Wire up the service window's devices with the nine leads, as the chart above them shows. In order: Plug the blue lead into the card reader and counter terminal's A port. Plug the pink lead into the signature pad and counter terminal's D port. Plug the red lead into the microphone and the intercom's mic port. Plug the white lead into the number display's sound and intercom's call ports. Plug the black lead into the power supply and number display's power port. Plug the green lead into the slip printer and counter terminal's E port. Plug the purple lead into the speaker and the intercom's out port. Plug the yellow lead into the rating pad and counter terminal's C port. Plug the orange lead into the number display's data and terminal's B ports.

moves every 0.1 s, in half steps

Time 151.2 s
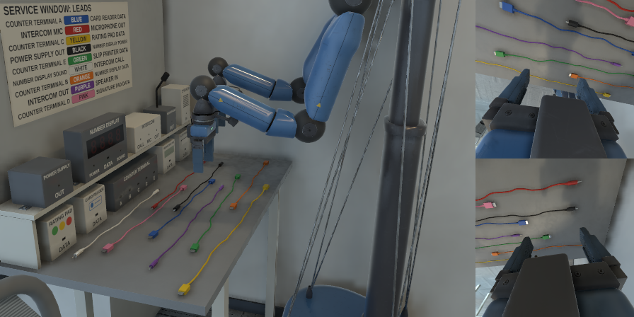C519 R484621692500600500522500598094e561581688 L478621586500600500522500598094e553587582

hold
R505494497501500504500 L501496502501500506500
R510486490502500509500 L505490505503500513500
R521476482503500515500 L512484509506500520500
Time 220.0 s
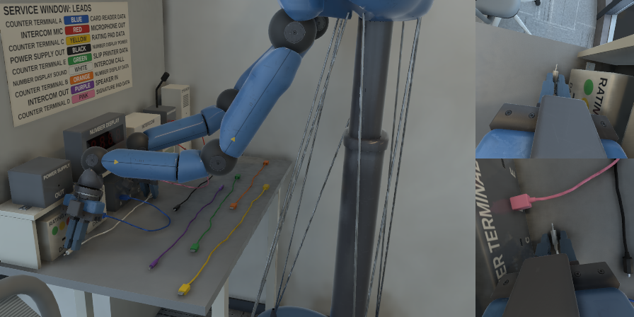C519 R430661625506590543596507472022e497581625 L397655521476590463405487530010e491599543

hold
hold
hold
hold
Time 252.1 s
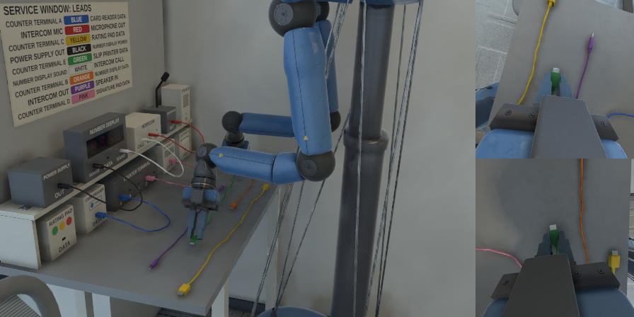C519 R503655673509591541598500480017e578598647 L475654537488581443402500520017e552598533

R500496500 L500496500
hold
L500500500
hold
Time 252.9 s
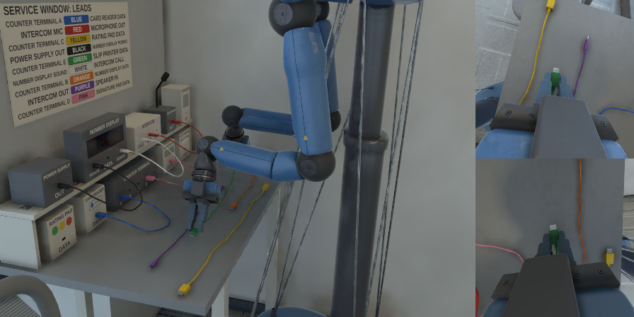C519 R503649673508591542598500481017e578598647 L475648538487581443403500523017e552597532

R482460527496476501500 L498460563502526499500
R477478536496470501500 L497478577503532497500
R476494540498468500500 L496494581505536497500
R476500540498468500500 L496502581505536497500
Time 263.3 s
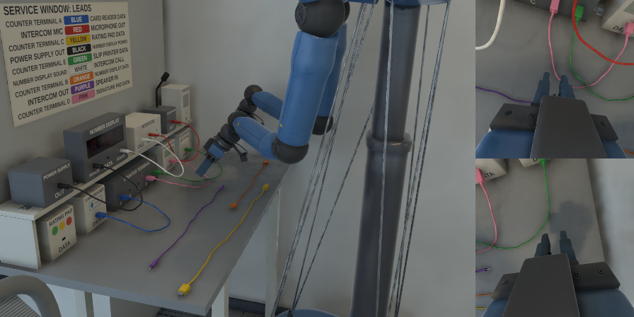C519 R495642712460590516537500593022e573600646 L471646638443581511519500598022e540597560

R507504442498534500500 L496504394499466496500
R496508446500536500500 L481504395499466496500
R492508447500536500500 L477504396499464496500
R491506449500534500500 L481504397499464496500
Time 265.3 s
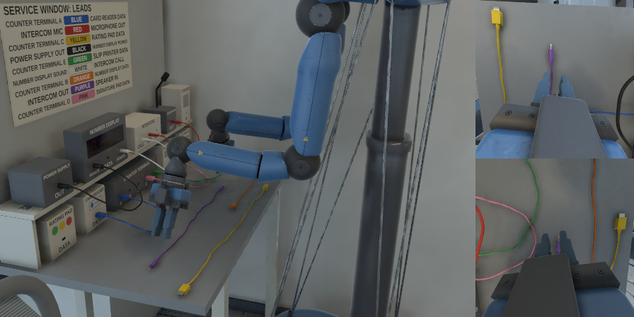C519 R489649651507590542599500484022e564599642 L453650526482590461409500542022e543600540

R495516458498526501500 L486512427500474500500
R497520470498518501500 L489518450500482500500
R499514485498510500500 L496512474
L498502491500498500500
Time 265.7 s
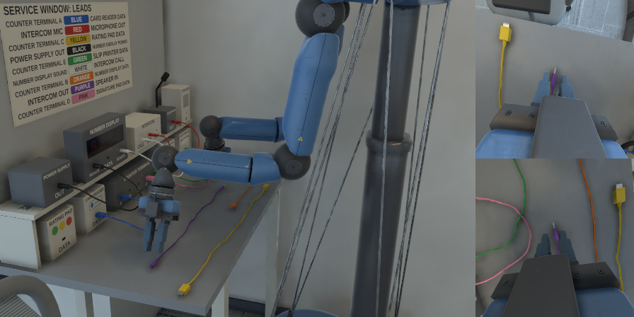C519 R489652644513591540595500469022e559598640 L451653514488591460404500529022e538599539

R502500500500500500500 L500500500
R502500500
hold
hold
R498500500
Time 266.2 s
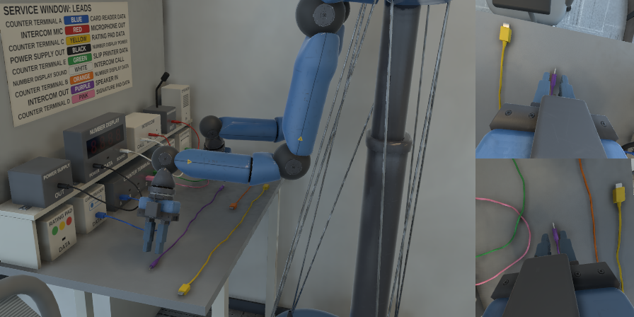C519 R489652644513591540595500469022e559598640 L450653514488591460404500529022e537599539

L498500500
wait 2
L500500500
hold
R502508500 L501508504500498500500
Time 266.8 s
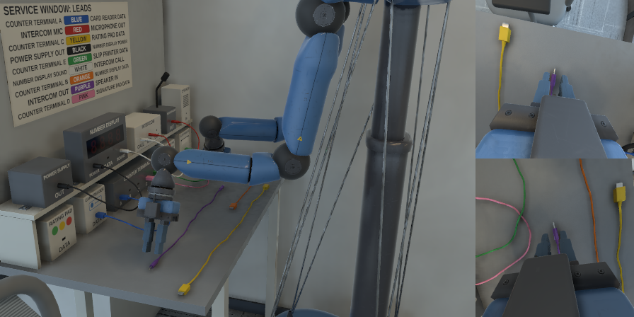C519 R488653644513591540595500469022e558598640 L450653514488591460404500529022e537599539

R501524502500498500500 L504524509500496500500
R501534504 L504532511
R501534502 L503532507500498500500
R502528500 L501528504
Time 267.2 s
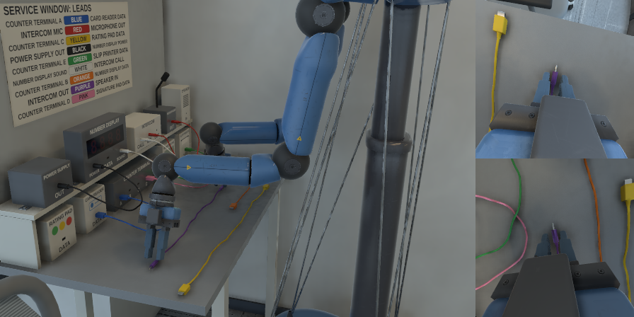C519 R489659645513590541595500470022e558598640 L451659516489591459404500527022e537599539

R500520500 L501520502
R500510500 L500512500
hold
R500502500
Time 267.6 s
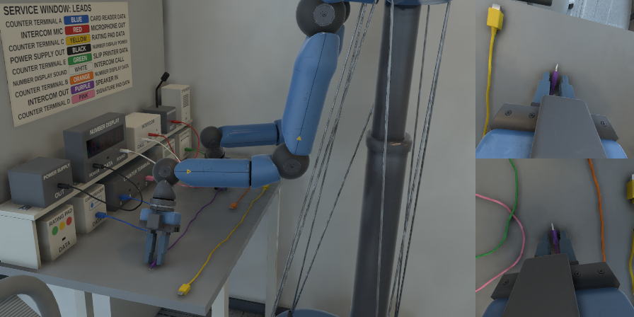C519 R489662645513591540595500470022e558598640 L451662516489591459404500527022e537599539

L500504500500500500500
R500502500500500500478 L500504500500500500478
hold
hold
hold
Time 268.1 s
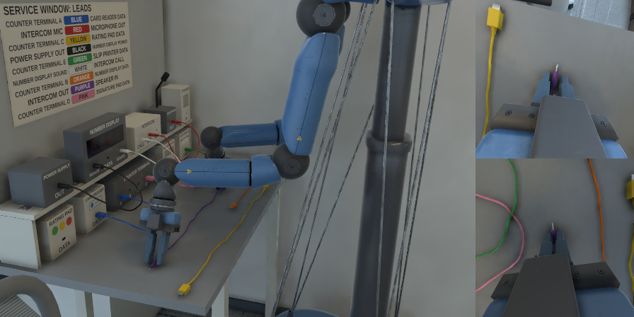C519 R489662645513591540595500470010e558598640 L451662516489591459404500527017e537599539

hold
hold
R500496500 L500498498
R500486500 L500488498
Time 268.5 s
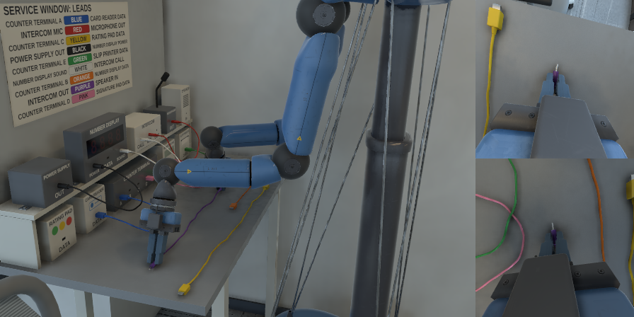C519 R489661645513591540595500470010e558598640 L451662516489591459404500527010e537599539

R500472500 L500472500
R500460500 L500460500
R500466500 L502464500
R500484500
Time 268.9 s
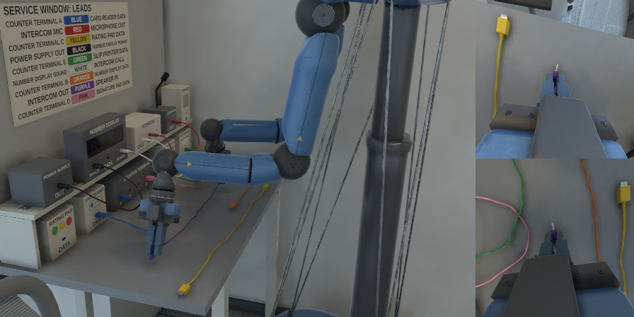C519 R489655645513591540595500470011e559598640 L451655516489591459404500527010e537599539

R500496500
L498500500
hold
hold
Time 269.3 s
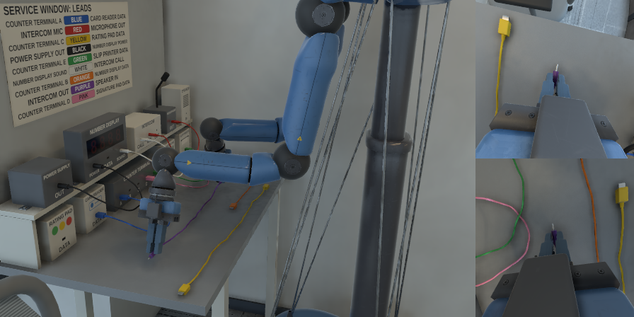C519 R489654645513591540595500470010e559598640 L451654516489591459404500527010e537599539

R500472502500498502500 L503472507
R499446506499494504500 L504446517500504500500
R497438520501484506500 L506438545500514500500
R497440538501474504500 L510442572500522500500
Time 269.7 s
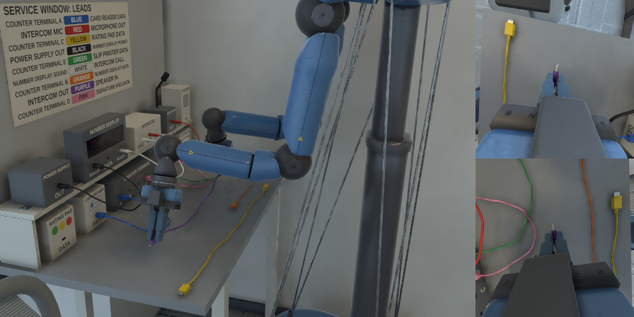C519 R488645646507591541597503476010e562599641 L451645521487591460405500532010e539599540

R500454551500470498500 L511452593500530500500
R502468562502470492500 L511466603500534500500
R502474564503468495500 L512474607500534500500
R500474564502466499500 L510476607500536498500
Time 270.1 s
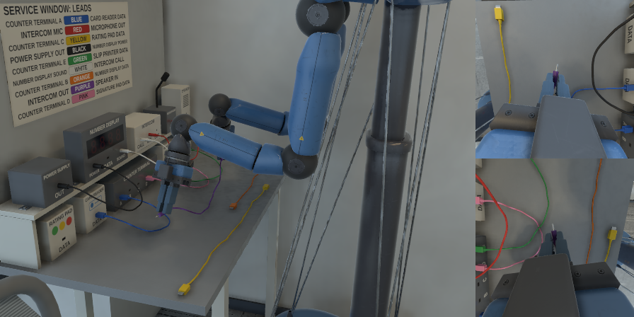C519 R488637659500591542600500499010e566599643 L454636542477590464415500553010e543600541

R500474562502466500500 L512476607500536498500
R498472561502464500500 L512474607502536500500
R500472562500464500500 L512474609502536500500
R500474562500466500500 L512474609502534499500
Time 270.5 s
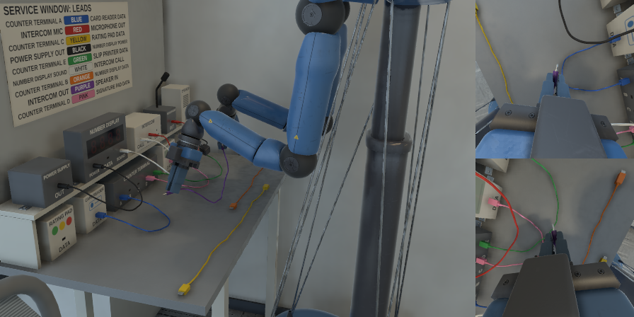C519 R488631673489591540597500526010e571600644 L457631566468590471433500574010e542599544

R500474562502466500500 L512474609500534498500
R500474562502464500500 L512474609500536500500
R499474559500464500500 L513474612502536500500
R499474559500466500500 L514474610502536499500
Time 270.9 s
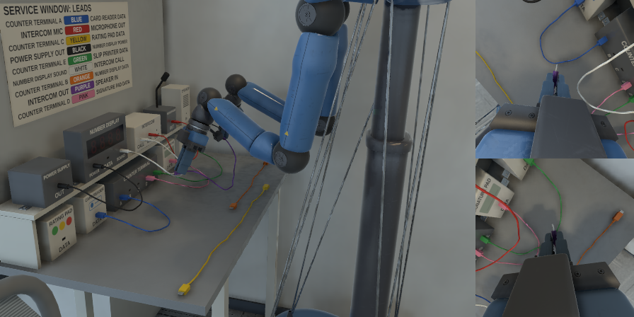C519 R488625686478591536586501551010e573600644 L460625590462590480454500589010e538598550

R500472562502466500500 L514476608500536498500
R500472562502464500500 L514476610500536500500
R501474560502464499500 L514474610500536500500
R501474560500466498500 L514472608502536500500
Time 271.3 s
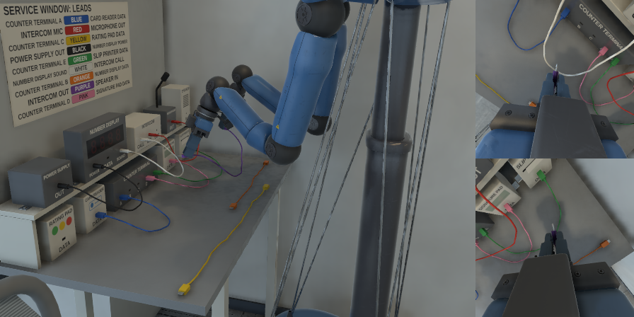C519 R488619700469590529569500572010e570600647 L463620613458590491480501598010e533596560

R501474558500466500500 L516472608502534499500
R501474558500464500500 L516474608500534498500
R503474560502466500500 L514474608500536500500
R498474561502466500500 L512474607502536500500
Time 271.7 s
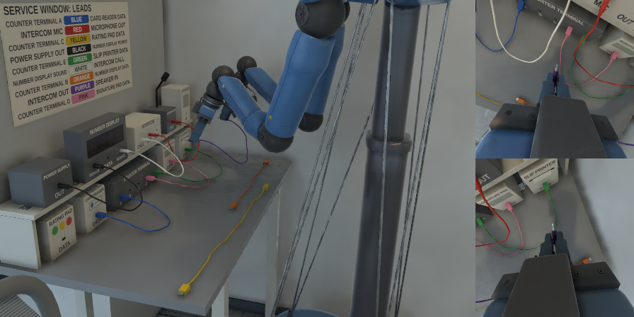C519 R488614713462590520548500588010e563598654 L466614637458591502506501600010e529591573

R486474558500468498500 L500474607502534500500
R468478558500472498500 L479478600502530500500
R437488549500482500500 L444488575500518500500
R411500539500492500500 L413500550500508500500
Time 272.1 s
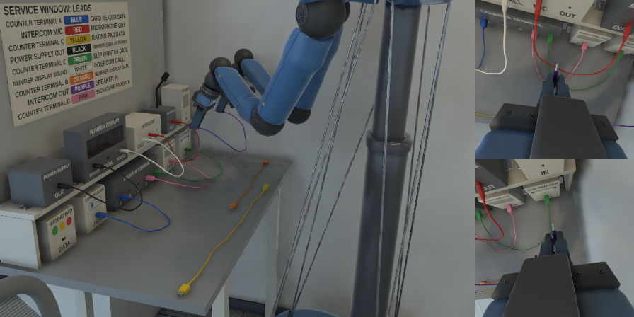C519 R481609725460591512529500596010e553594667 L461610658459591510527501596010e523582586

R403514529 L403514531
R411524522 L409524522
R433522515 L431522515
R454516512 L453516510
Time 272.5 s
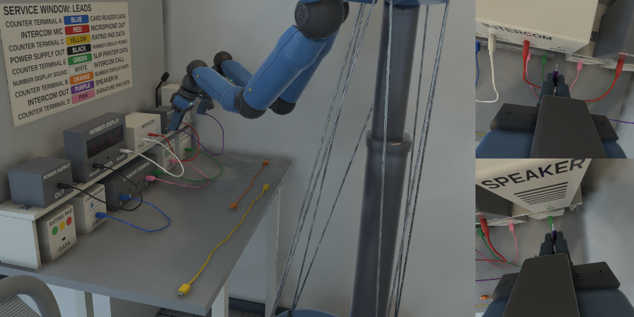C519 R462614731460591512528500596010e542588674 L443614665460591511528501596010e512572593

R472508508 L470510505
R481504504 L479504503
R489502502
hold
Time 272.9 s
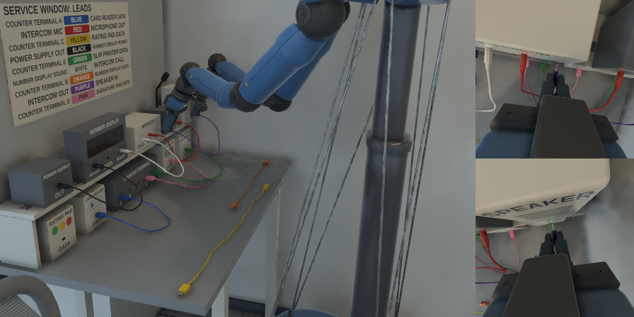C519 R458615732460591512528500596010e539586675 L438615666459591511528501596010e509568595

L499500498
hold
hold
hold
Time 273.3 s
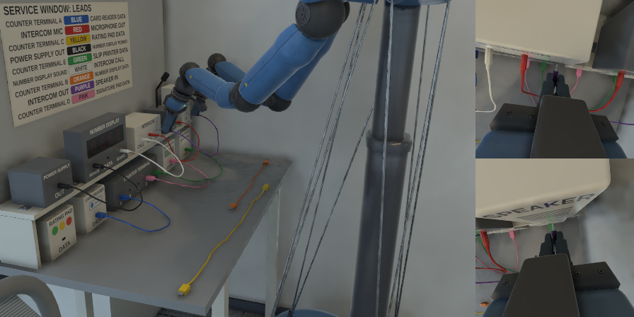C519 R457615732460591512528500596010e539586675 L438615666459591511528501596010e509568595

R502500499
hold
hold
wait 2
R496498501 L498500501
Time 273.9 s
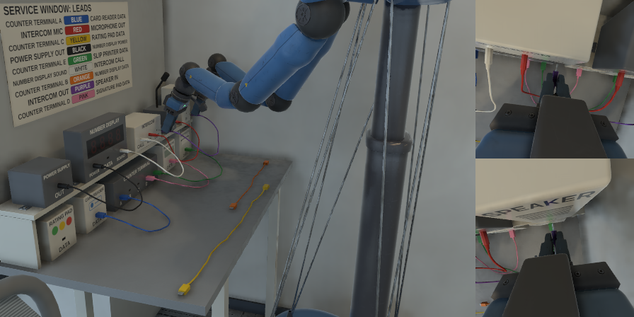C519 R458615732460591512529500596010e539586675 L438615666459591511528501596010e509568595

R491498502 L493500503
R491498502 L489498502
R491500502 L489498502
R487500503 L489498504
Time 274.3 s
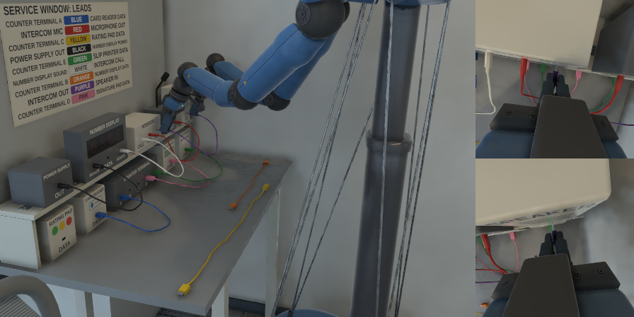C519 R456615733460591512529500596010e538585676 L436615666459591511528501596010e508567595

R487498503 L487498503
R491498502 L489498502502500500500
hold
hold
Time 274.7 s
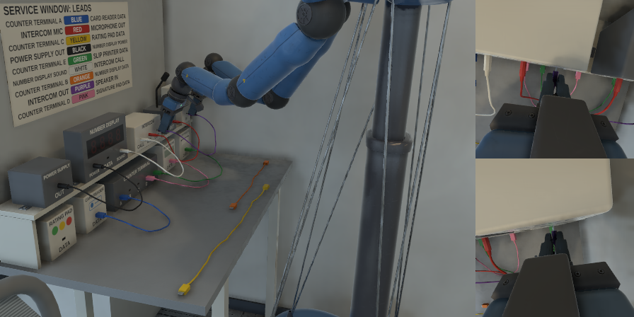C519 R454615733460591512529500596010e536584677 L435615666460591512528500596010e506565596

hold
R487498505 L487498503
R478498507 L478498507
R472500508 L469500509
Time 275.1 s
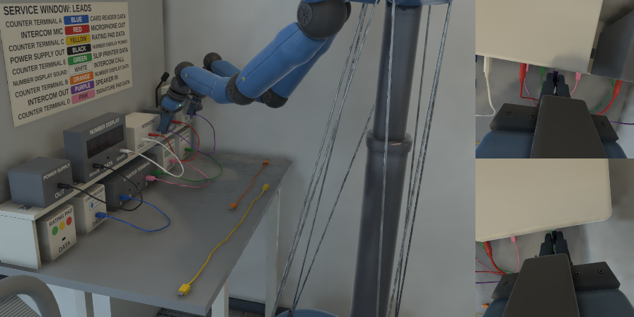C519 R453615733461591512529500596010e535583678 L434615667460591511528500596010e505563597

R467500509 L463500510
R469500509501498504500 L469500509
R476504507 L473500508
R493504503 L489500504
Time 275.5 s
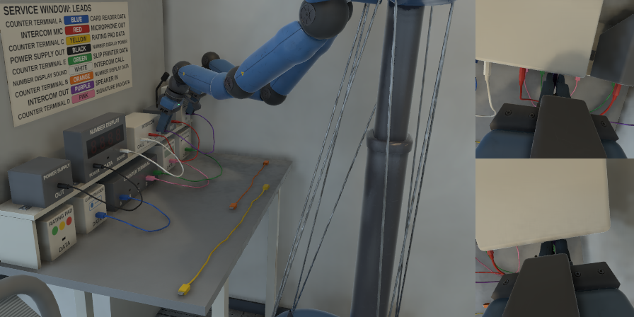C519 R452615734461591511528500596010e533582679 L433615667461592511528501596010e503560598

R507504497 L500500500
R507504497 L502500499
R505504497
hold
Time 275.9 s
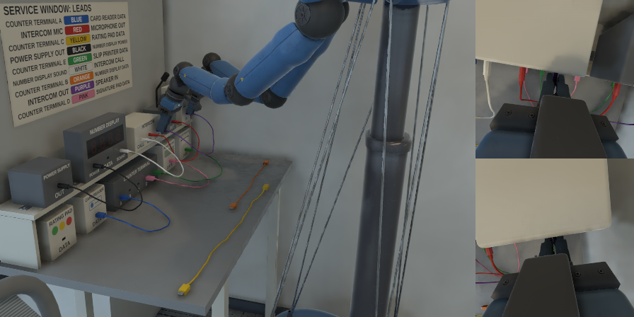C519 R452615734459590512528500596010e535584677 L433615667460591512528500596010e505564597

hold
R503502497499500498512 L500498498500500500512
R505502497
hold
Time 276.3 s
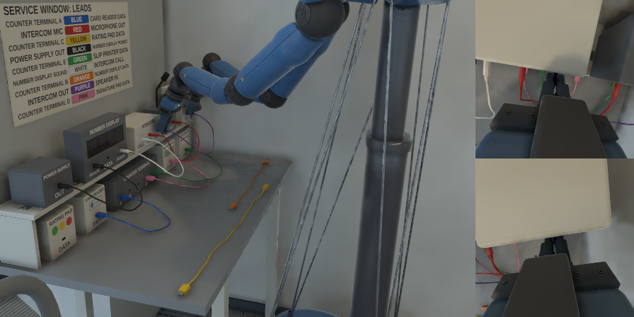C519 R452615734459590512528500596010e535584677 L433615667460591512528500596010e506564596

R505502497500500500500
hold
hold
L500500500
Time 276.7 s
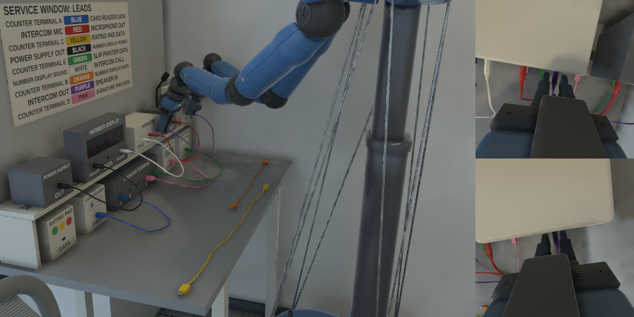C519 R453615733459590512528500596022e536584677 L433615667460591512528500596022e506564596

hold
hold
hold
hold
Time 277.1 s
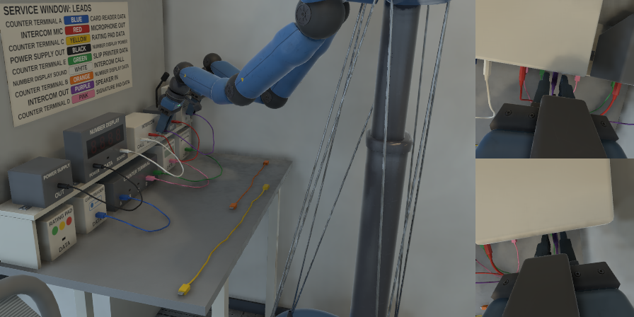C519 R453615734459591512528500596022e536584677 L433615667460591512528500596022e506564596

hold
hold
R509490498 L507490497
R515478495 L513478495
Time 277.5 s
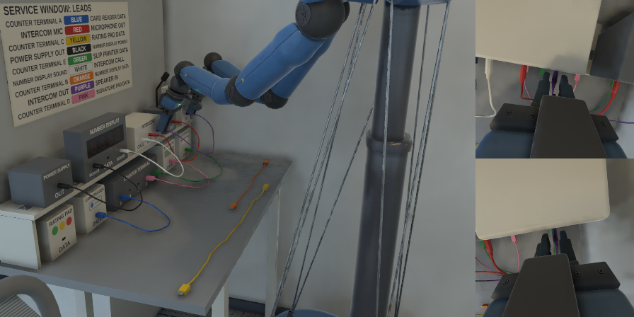C519 R454614733459591512528500596022e536584677 L434614667460591512528500596022e506565596

R524470493 L524472493
R528470492 L528470492
R520480494 L522482493
L507492497
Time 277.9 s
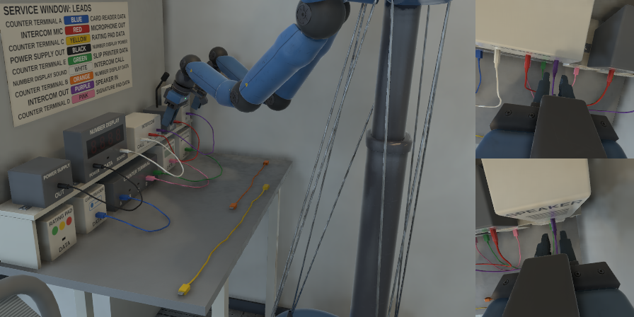C519 R459609732459590512528500596022e538586676 L439609665459591512528500596022e509568595

hold
hold
hold
hold
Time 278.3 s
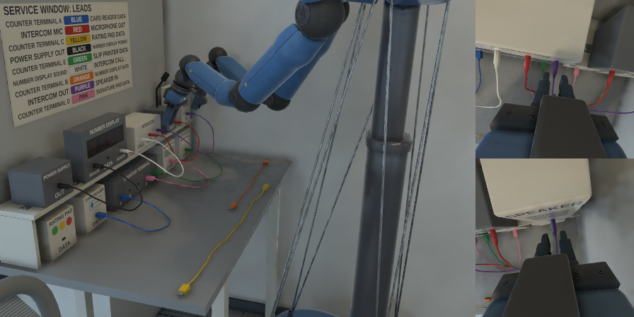C519 R458609732459591512528500596022e538585676 L438609665460591512528500596022e509568595

L502500499
R500500498e502492499 Le502492500
Re505482495 Le502480499
Re508476494 Le502474499
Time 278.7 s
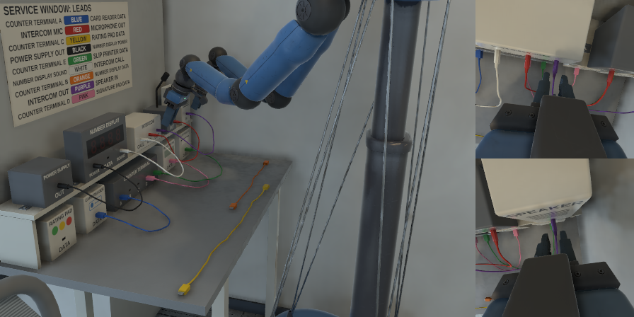C519 R458609732459591512528500596022e539584676 L438609665460591512528500596022e509566594

Re508474494 L500502500e502472499
Re507474496 L500500500e502472499
R502498500e505478495 Le502474499
Re505484497
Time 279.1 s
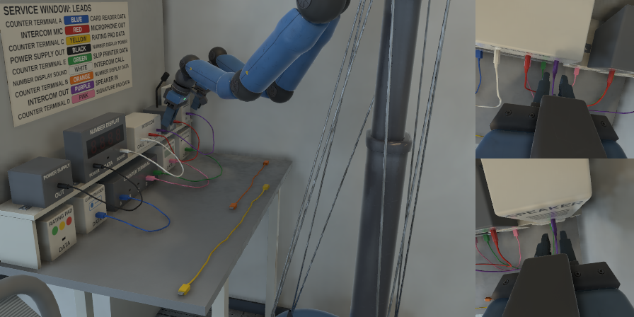C519 R458609732459590512528500596022e540578675 L438609665460591512528500596022e509560594

hold
L500498500
hold
hold
hold
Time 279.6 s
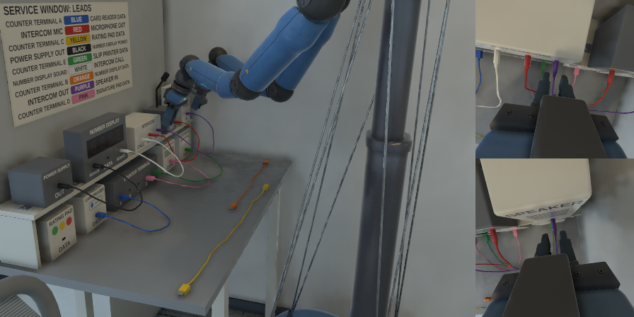C519 R458609732459591512528500596022e540577674 L438609665460591512528500596022e509559594

R525488491500500500507 L523488489500498502507
R550480481500502500500 L547480474500496502500
R565482468500510500500 L559482448500492502500
R569488459500516502500 L558490425500486502500
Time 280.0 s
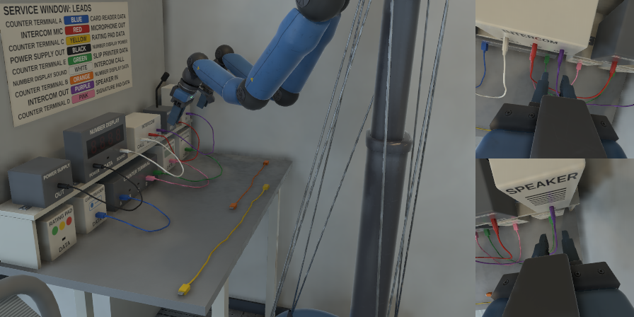C519 R467606728460591513531500595029e546581670 L446606660458590511525500597029e516567589

R558500452501522502500 L542504407500480502500
R544514451501526502500 L525514399500476502500
R534522452500528500500 L514522396500474502500
R531524454500528500500 L510524396499472504500
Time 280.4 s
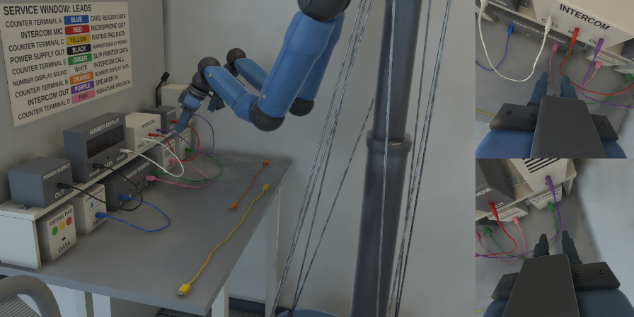C519 R478608718461590521548500588029e557587659 L453608639455589504509500600029e524579574

R531522456501528502500 L512524396499472504500
R533522454501526502500 L512522394499474504500
R536520453501526502500 L514522394499474504500
R536520453501528502500 L514522394499474504500
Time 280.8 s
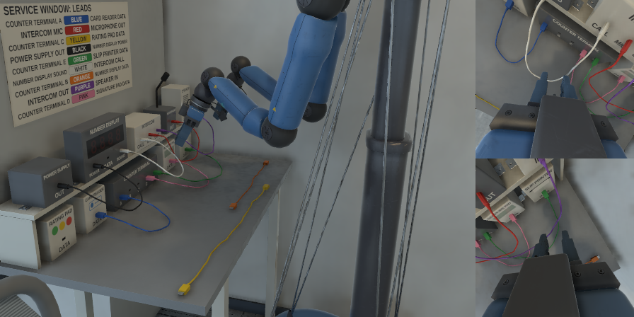C519 R485613708465589530565500576029e567589649 L455613616453588495489500599029e532586560

R533522454501528502500 L512522396499474504500
R533522454502528500500 L512522396497474503500
R533522454500526500500 L511522398497474503500
R533522454501526502500 L511522398497474503500
